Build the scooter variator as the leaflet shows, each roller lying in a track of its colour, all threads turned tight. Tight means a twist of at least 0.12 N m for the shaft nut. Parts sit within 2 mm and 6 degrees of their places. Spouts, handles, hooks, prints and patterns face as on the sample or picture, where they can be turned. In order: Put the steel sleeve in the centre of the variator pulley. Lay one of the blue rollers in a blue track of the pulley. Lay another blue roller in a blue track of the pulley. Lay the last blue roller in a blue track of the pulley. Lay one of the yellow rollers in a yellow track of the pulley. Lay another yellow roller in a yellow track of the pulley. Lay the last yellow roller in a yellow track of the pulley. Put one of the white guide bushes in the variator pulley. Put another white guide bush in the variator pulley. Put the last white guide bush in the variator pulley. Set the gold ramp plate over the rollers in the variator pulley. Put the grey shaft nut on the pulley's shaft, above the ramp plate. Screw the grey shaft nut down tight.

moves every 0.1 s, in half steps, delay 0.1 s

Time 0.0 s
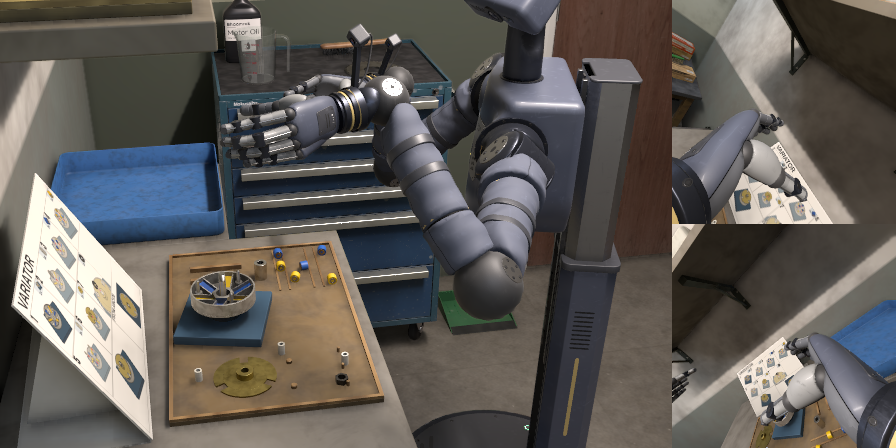C528 R491636626468511406406481530096t515488623i521606624m504606625r487607622l472604602e533704707 L466605524401513510511509599096t515512623i521394624m504394625r487393622l472396602e552653494

hold
R500494500 L500494500
R500482500e500484500 L500484500e500484500
R500468500e504468501 L500468500e504466499
R502456500e500456500 L502454502e498456500
R504448501e491450496 L502444502e487456503
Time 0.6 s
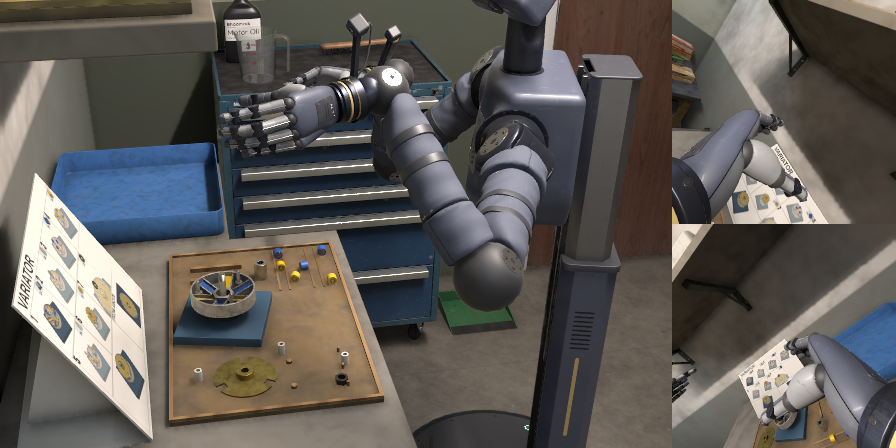C528 R491631626468511406406481530096t515488623i521606624m504606625r487607622l472604602e533700706 L466600523401513510511509599096t515512623i521394624m504394625r487393622l472396602e551649494

R500452502e493454496 L500452502e491460502
R498460502e500460500 L498462500e500462500
R500462500e502460500 L500462500e502460498
R502458500e500458500 L502456500e500458500
R502458500e500460500 L502458500e500460500
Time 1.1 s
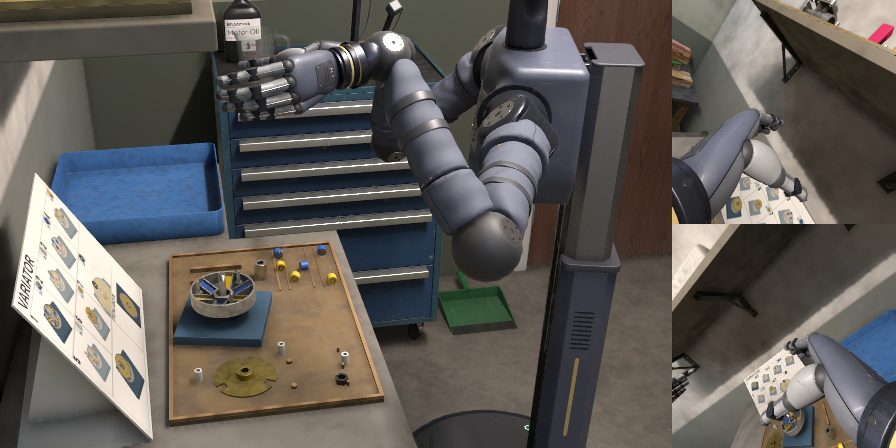C528 R491618626468511406406481530096t515488623i521606624m504606625r487607622l472604602e532688706 L466587523401513510511509599096t515512623i521394624m504394625r487393622l472396602e550638494

R500462500e502462500 L500464502e502460498
R500472500e511468504 L500472502e511460496
R500486500e511482504 L500484500e511474496
hold
R500500500
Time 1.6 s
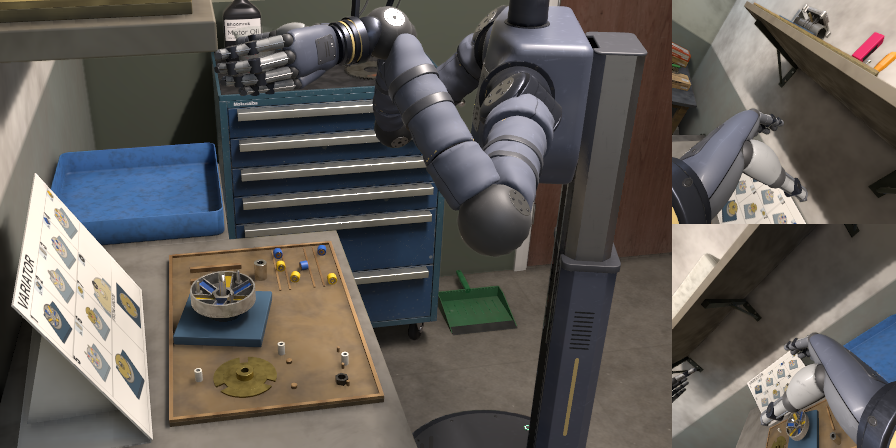C528 R491611626468511406406481530096t515488623i521606624m504606625r487607622l472604602e534679707 L466580524401513510511510599096t515512623i521394624m504394625r487393622l472396602e552628494

hold
hold
hold
L502500502
L497506505496502497500
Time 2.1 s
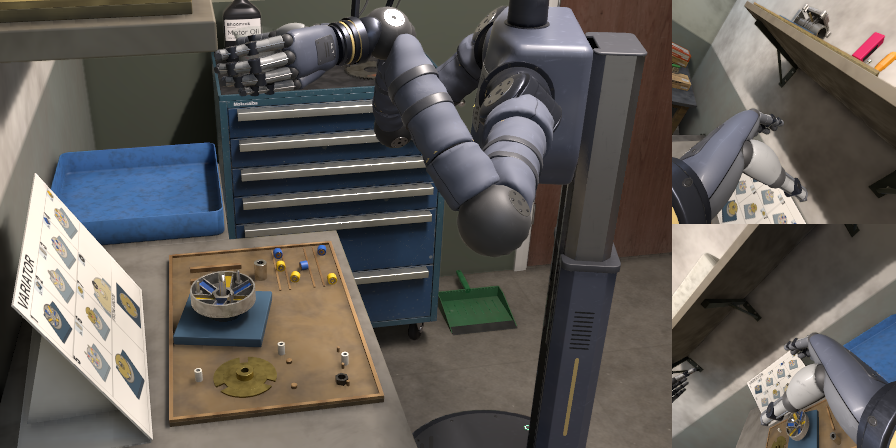C528 R491611626468511406406481530096t515488623i521606624m504606625r487607622l472604602e533679707 L466580524401513510511509599096t515512623i521394624m504394625r487393622l472396602e552628494

L490514508492504490500
L485524513487506485500e494510501
L480532518483510482500e491512504
L477540524478514479500e493512505
L474548529473516474500e489512506
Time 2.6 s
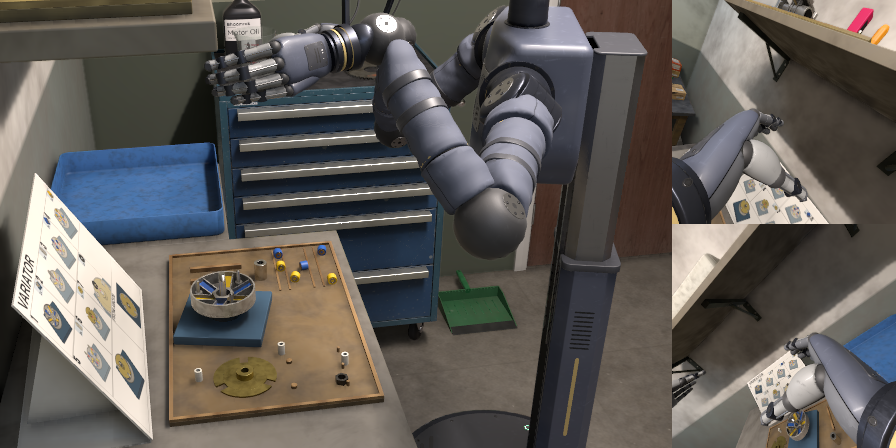C528 R491611626468511406406481530096t515488623i521606624m504606625r487607622l472604602e533679707 L463586527404526514519519596096t515512623i521394624m504394625r487393622l472396602e550629494

L472556535467520471500e484516509
L471564541464524468500e484518509
L473572543462526468500e486522507
L476576548458530467500e484524509
L477584552454534466500e483524511
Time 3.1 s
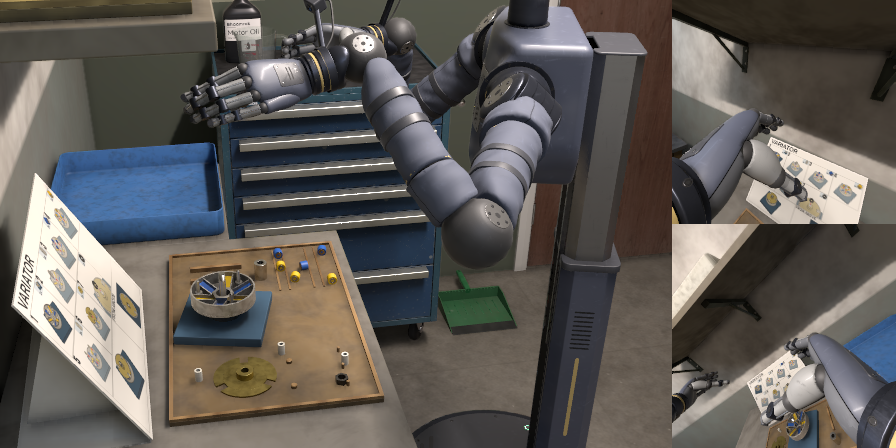C528 R491611626468511406406481530096t515488623i521606624m504606625r487607622l472604602e534679707 L456605538420557518547540579096t515512623i521394624m504394625r487393622l472396602e547634496

L481586555451540468500e485526511
L487590556449544467500e485528513
L492590560449546471500e485528513
L496588562448550475500e485528515
L499588563449552478500e485528515
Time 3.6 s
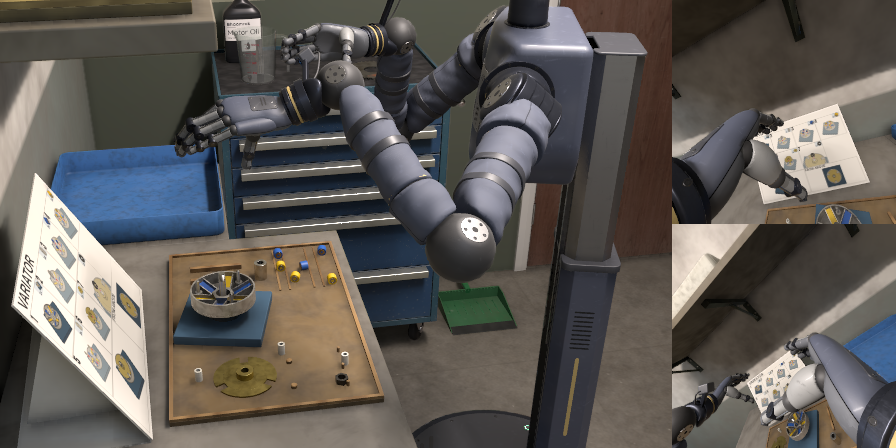C528 R491611626468511406406481530096t515488623i521606624m504606625r487607622l472604602e533679707 L453631554447584510583548530096t515512623i521394624m504394625r487393622l472396602e542642500

L504586562451554480500e484530517
L508584561452556484500e486532520
L510580561453558489500e488530518
L514574560457560491500e488528520
L517568558460558496500e490528518
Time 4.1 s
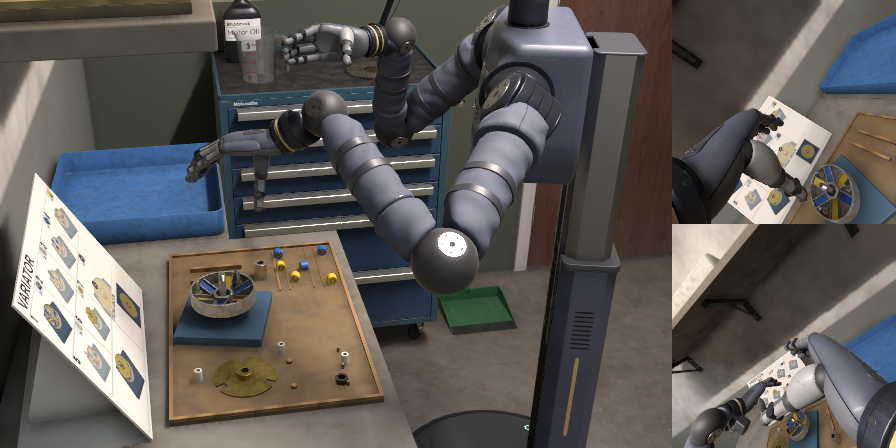C528 R491611626468511406406481530096t515488623i521606624m504606625r487607622l472604602e533679707 L455654570462592492587533464096t515512623i521394624m504394625r487393622l472396602e538650505

L517564558464556499500e490528518
L517558557467556501500e490522518
L518552553473552505500e494522517
L519546549476548505500e497524516
L519542547478546506500e495522515
